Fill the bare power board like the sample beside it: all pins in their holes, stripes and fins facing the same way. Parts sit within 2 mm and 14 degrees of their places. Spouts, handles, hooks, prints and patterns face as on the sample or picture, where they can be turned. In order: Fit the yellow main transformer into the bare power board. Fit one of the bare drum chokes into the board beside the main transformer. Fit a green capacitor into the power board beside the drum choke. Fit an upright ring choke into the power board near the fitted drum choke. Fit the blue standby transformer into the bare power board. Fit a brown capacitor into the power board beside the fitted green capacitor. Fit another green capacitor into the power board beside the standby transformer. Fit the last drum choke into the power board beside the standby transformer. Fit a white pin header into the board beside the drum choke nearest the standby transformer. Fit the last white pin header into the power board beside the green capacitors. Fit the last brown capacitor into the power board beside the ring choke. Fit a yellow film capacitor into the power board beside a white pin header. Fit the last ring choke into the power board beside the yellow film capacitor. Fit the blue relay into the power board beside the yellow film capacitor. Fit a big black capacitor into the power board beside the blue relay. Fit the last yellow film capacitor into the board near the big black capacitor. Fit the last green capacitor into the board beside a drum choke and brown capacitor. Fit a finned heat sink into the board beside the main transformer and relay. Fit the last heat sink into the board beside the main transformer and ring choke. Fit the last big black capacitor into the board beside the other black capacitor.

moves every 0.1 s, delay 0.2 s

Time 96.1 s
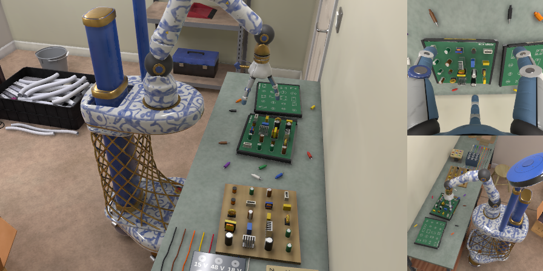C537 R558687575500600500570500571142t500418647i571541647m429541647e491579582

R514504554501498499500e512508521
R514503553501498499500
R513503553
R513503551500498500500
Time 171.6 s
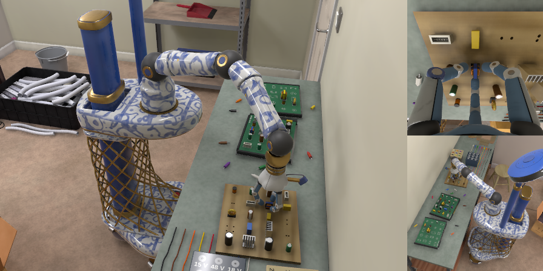C537 R557722457499600500438500422030t500477646i520511647m480511647e523631526

R500500500t500502500i497499500m502499500
Rt500504500i496498500m504498500
Rt500504500i496497500m504498500
Rt500504500i496497500m504497500
Rt500504500i495497500m504497500
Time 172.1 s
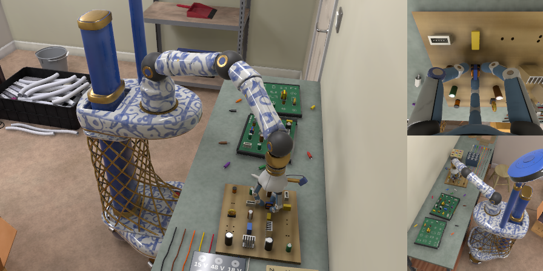C537 R557723457499600500438500422026t500479646i518511647m482511647e523632525

Rt500501500i498499499m501499499
Rt500503498i495497497m505497497
Rt500507497i491495495m509495495
Rt500508496i490494495m510495495
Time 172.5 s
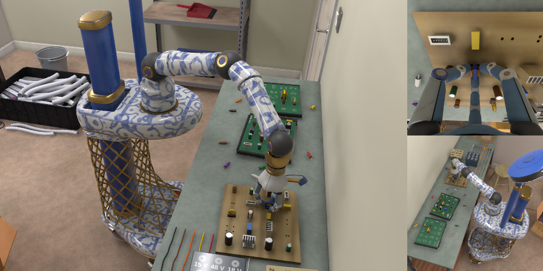C537 R557723457499600500438500422020t500482647i515509647m484509647e523631526

Rt500507497
hold
hold
R500497500i491494495m508496496
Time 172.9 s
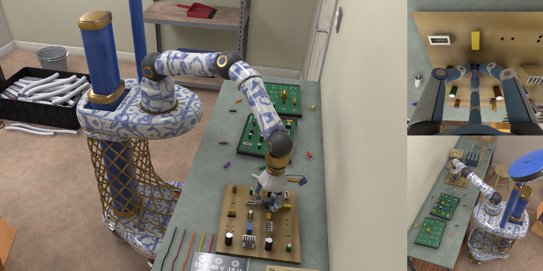C537 R557723457499600500438500422018t500483646i515509646m485508646e523632525

R500494500
R500490500
R500486500
R500479501e500492505
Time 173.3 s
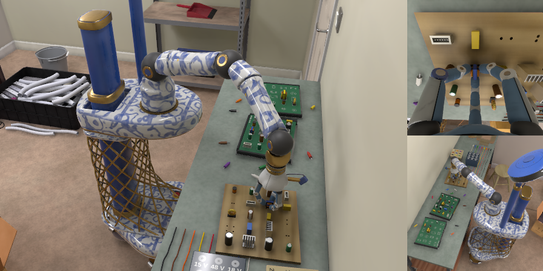C537 R557721457499600500438500422018t500483646i515508646m485508646e523631526

R500473503500499500500
R502473517500495500500
R502477533500490500500
R505484547500487500500
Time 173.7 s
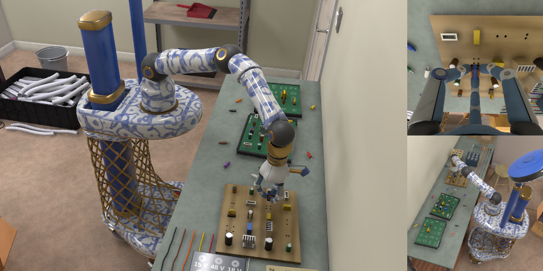C537 R557712458500600500439500421018t500483646i515508646m485508646e523627528

R505490552500487500500
R505495554500487500500
R505497554501486501500
R506498555501486501500
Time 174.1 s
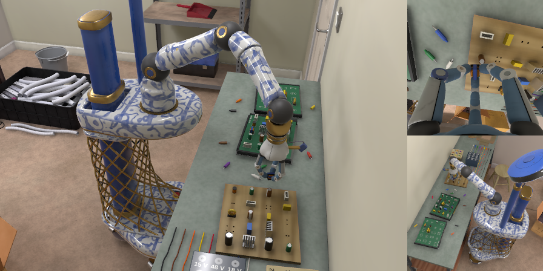C537 R559706478501600499454500411018t500483646i515508646m485508646e523613542

R506498555501486501500e495482536
R505498555501487501500
R506499555501487500500
R506500554500486500500
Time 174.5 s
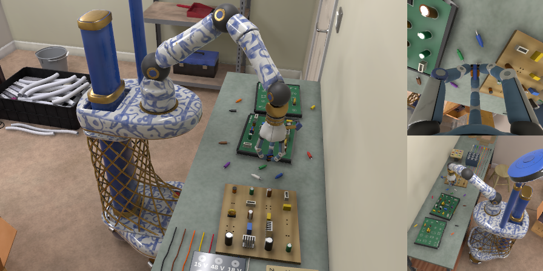C537 R561705500500600500473500404018t500483646i515508646m485508646e521604557

R505499554500486501500
R505499554501487501500
R506499554501487500500
R506499554501486500500
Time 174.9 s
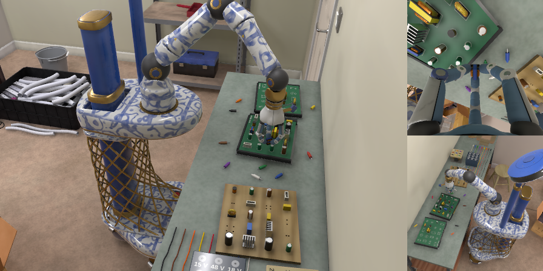C537 R564705523500600499492499400018t500483646i515508646m485508646e517597570

R505499554500486500500
R505499555500486500500i492493495
R506499555501487500500
R506498555501487501500e492499524
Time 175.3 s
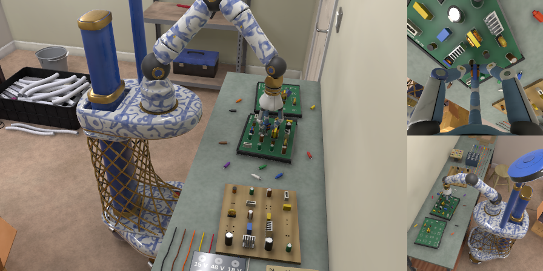C537 R566705546500600499512499401018t500483646i515508646m485508646e512593580

R506499554501486501500
R506499554500486500500
R505499554500487500500
R505499555501487500500
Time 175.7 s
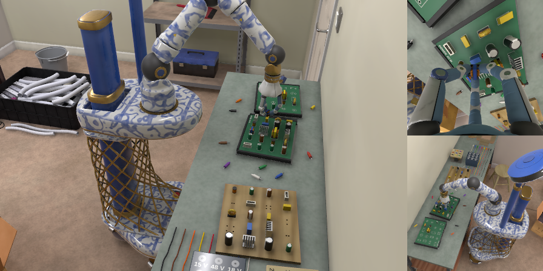C537 R568704569499600500532500405018t500482646i515508646m486508646e508592590

R506499555501486500500
R506499553500486500500
R506499554500486500500
R506501554501487500500
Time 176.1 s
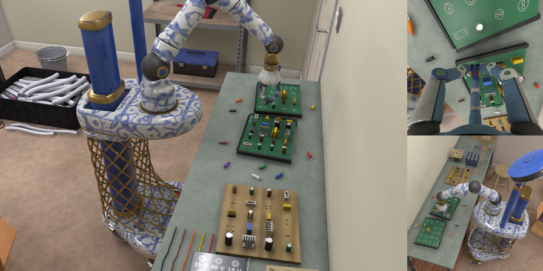C537 R571704592499600500550500413018t500482646i515508646m486508646e506593598

R505502554501487500500t500507497m507496497
R505504553501486500500
R505506551501486499500e502516522
R505514540501488499500e504518519
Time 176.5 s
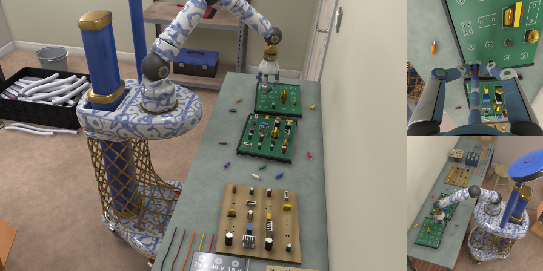C537 R573704612499600500564500423018t500482646i515508646m486508646e505597606

R503521526500491500500e507517513
R502522512500494500500
R500519504
R500514500
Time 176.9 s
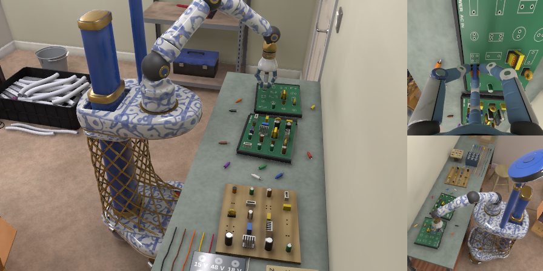C537 R575711630499600499577500436018t500482646i515508646m486508646e507605614

R500508500
R500504500
hold
hold
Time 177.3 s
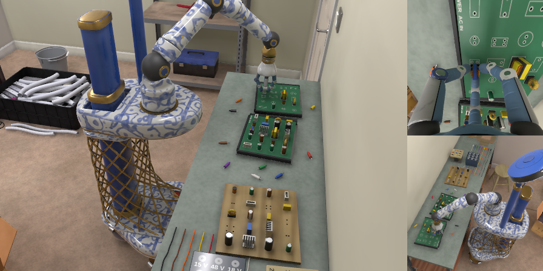C537 R575716631500600500578500437018t500483646i515508646m486508646e510608615

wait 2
R500500499501501500500
R499502499501503499500
R499504499500503499500
R499504500
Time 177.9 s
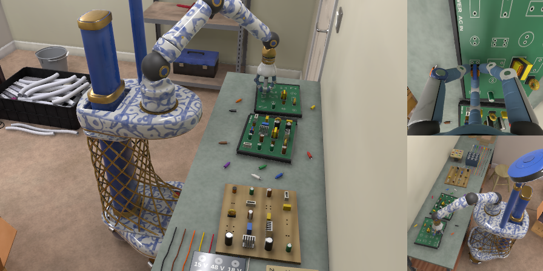C537 R575717630500600500577500437018t500483646i515508646m486508646e510608615

R500504500i491494495m506495497
R500504500
R500504500
R500504500
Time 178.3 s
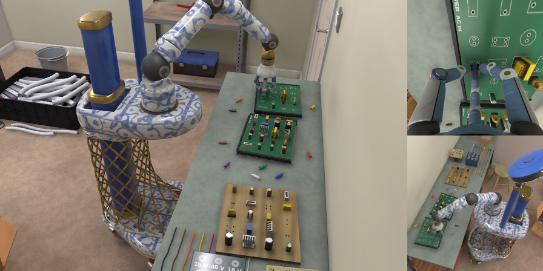C537 R575718630501600500576500434018t500482646i515508646m485508646e510608615

R500504500
R500504500
hold
R500500500
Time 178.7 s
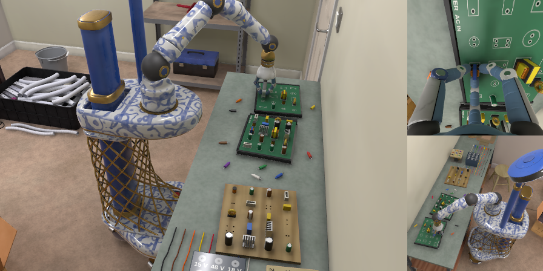C537 R575720630500600500576500435018t500483646i515508646m485508646e510609616

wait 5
Rt500506497i494495497m506498498
Rt500502499i498498499m502499499
Rt500499500i501500500m499500500
Rt500499500i501501500m499500500
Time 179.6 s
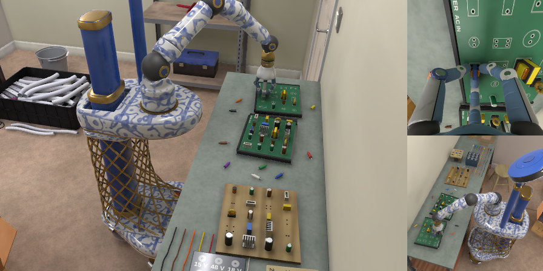C537 R575720630501600500576500435018t500482646i515508646m485508646e510609616

Rt500498500i501501500m498501500
Rt500498500i501501500m498501500
hold
Ri502501500
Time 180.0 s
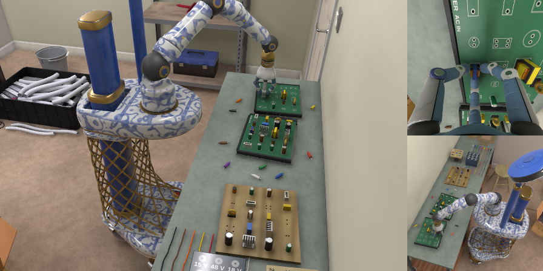C537 R575720630501600500576500434022t500481646i516510646m484509646e510609616

Rm499501500
R500499500t500499500m499501500
hold
Ri501500500
R500499499
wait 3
R500496500
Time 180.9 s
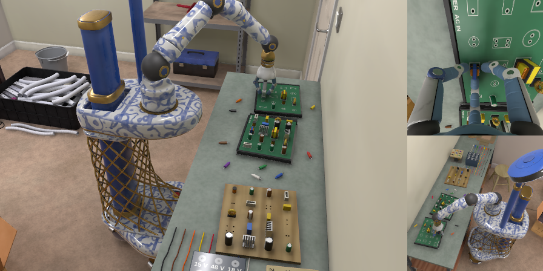C537 R575720630501600500576500435027t500478646i519511646m481510646e510609615

R500491500
R499484500
R499479498t500501500i499500500m501500500
R497477487t500502500i496498499m504498499
R495478473t500501500i499500500m501500500
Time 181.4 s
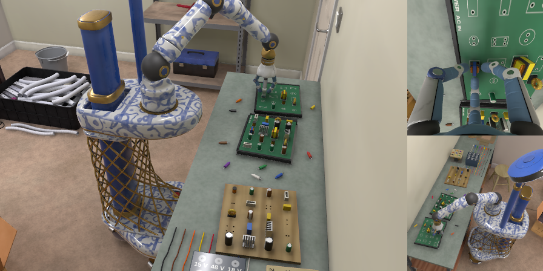C537 R575717630501600500575500434027t500478646i519511646m481510646e509607615

R492483459500501501500t500502499i497498499m503499499
R491490451t500500501i501500501m499501501
R490495447
R490497446500501500500t500499501
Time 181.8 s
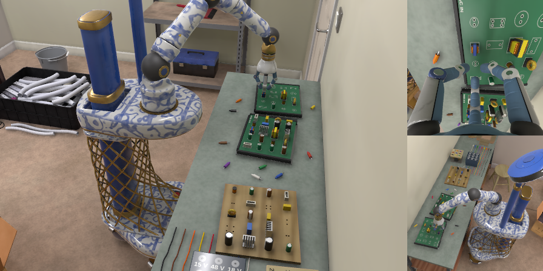C537 R573708620501600501575500434023t500480646i517510646m484510646e506599609

R490498447
R489499446
R490499447
R490499447
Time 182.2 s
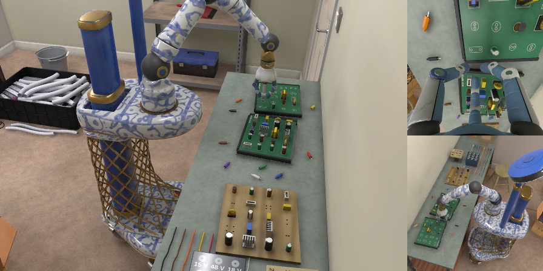C537 R569706601501600501575500433024t500480647i518510647m483510647e505592598

R490500447
R490500447500501501500e502496480
R490500447
R490500447
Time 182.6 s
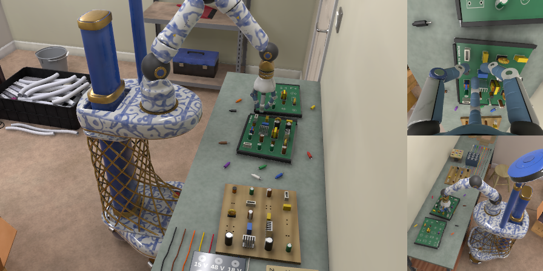C537 R564706576501600501575500433025t500479647i518510647m483510647e505589587

R490499447
R490499447
R490500447499501500500
R490500447
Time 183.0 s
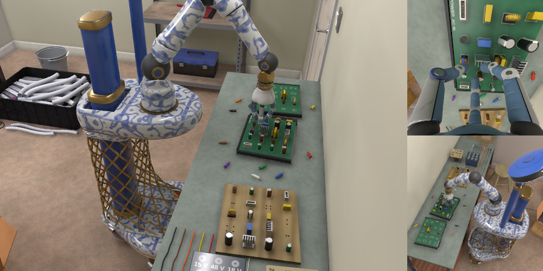C537 R560706553500600501574501433025t500479647i518510647m483510647e506588578

R490499447
R490499447
R490500447
R490500446500501500500
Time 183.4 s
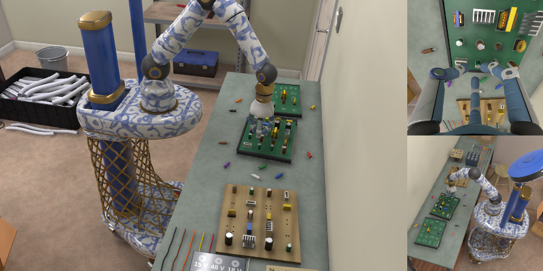C537 R556706531500600501573500432025t500479647i518510647m483510647e507589567

R490500446
R490499447e506511475
R490499447
R490500447499501500500
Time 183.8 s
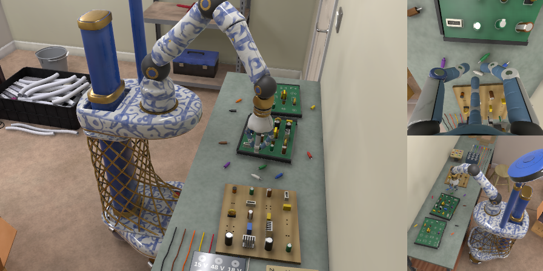C537 R551706509500600501573501432025t500479647i518510647m483510647e509592555

R489500446
R490500447
R490500447
R490501447
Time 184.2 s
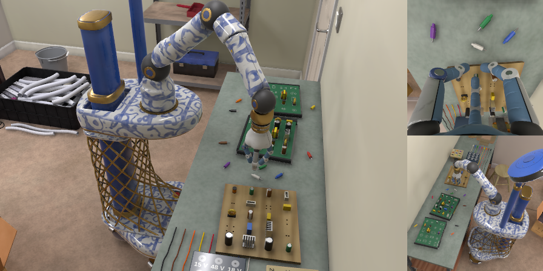C537 R547706486500600501572501431025t500479647i518510647m483510647e511598543

R490502447
R490504448499501500500
R491506454
R493508463
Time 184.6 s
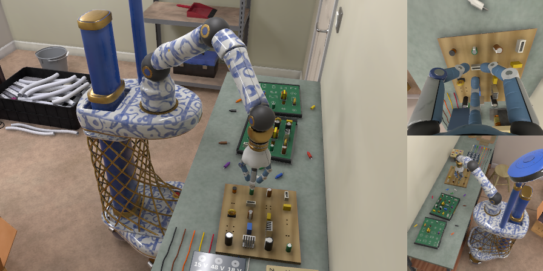C537 R543706464499600501572501431025t500479647i518510647m483510647e511607529

R496511474
R498512485
R499510493
R499507498500501499500
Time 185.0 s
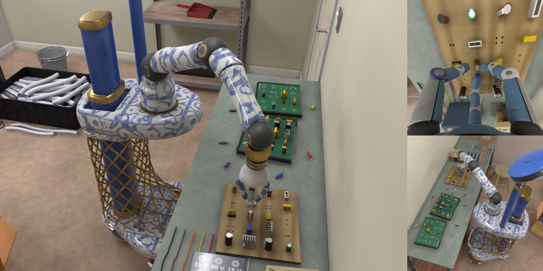C537 R540710448499600501572501430025t500479647i518510647m483510647e509618517

R500504500
hold
hold
hold
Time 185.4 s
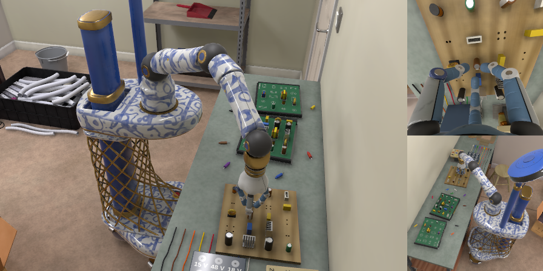C537 R539713446500600501571501430025t500479647i518510647m483510647e509621515

hold
R502500500
R503500500499500501500
R503504500
R501507500
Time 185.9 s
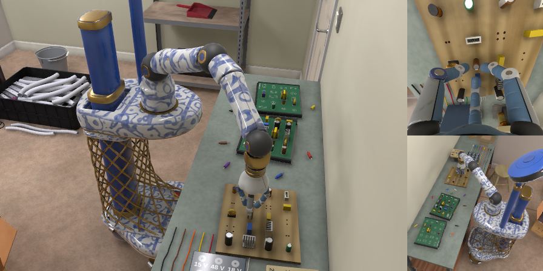C537 R540713446500600500571500430025t500479647i518510647m483510647e509621515

R500509500
R500509500
R500509500
R500509500
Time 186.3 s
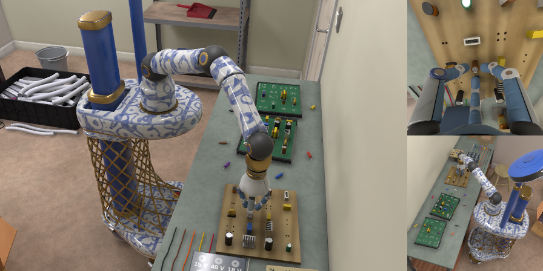C537 R540716446499600500571500430025t500479647i518510647m483510647e510622515

R500507500
R500504500
hold
hold
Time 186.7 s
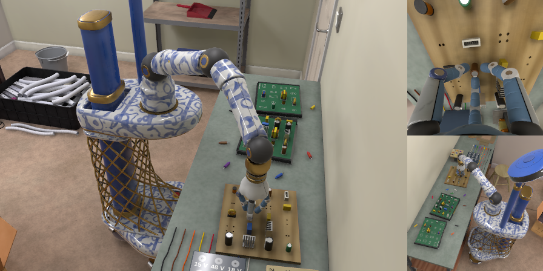C537 R540720446499600500571500430025t500479647i518510647m483510647e510624515

R500500500t500504500i497499500m503498500
Rt500506500i495497500m504497500
Rt500506500i495497500m505497500
Rt500506500i495497500m505497500
Ri495497500m503498500
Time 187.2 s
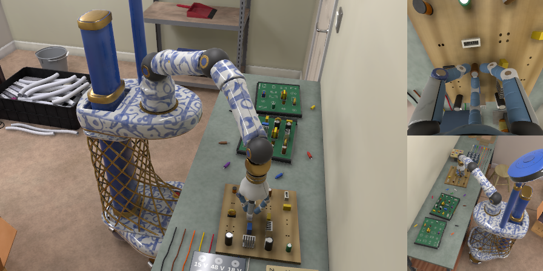C537 R540720446499600500571500430019t500483647i516509647m485509647e511624514

Rt500503498i495498497m504497497
Rt500506496i491495494m509495494
Rt500508495i489494493m511494493
Ri490494495
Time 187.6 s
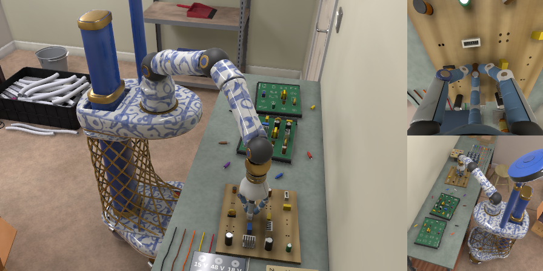C537 R540720446499600500571500430014t500486648i513507648m487508648e510624514

Rm510494495
hold
hold
R500497500
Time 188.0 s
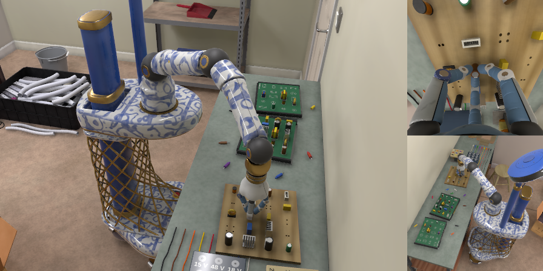C537 R540720446499600500571500430012t500486646i512507647m487507646e511624514

R500494500
R500490500
R499487500
R500479500
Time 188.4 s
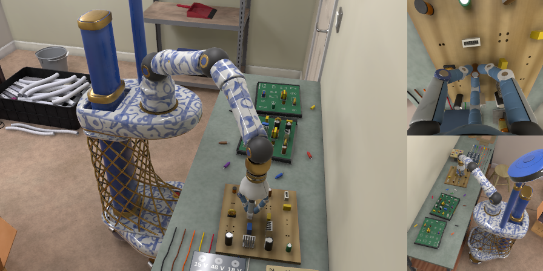C537 R540719446499600500571500430012t500486646i512507647m487507646e510624515

R501473503500499500500e499487508
R504472517500495500500e502478517
R508476532500490500500e502470526
R511483545500487500500e502467532
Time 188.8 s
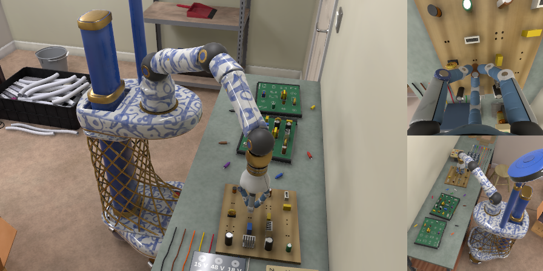C537 R540711446499600500571500430012t500486646i512507647m487507646e510620516

R512491551501486500500e502470534
R513495554501486500500
R514497555501487501500
R513498554501487501500
